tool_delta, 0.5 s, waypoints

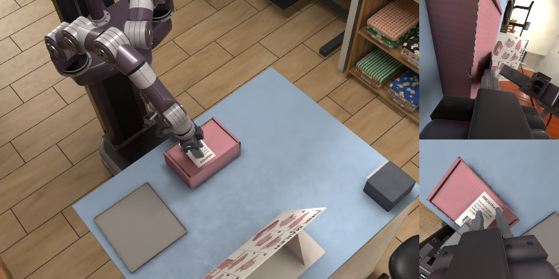R -138 1455 924, 26 97 2, 8 0 -100, 30. L -178 1488 992, 61 27 -74, 17 -96 -21, 0. Base. Camera 1584, -6 83 55, 100 7 0

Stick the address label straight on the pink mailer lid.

R507497506501501495500 L500492497500500500499 B500500501
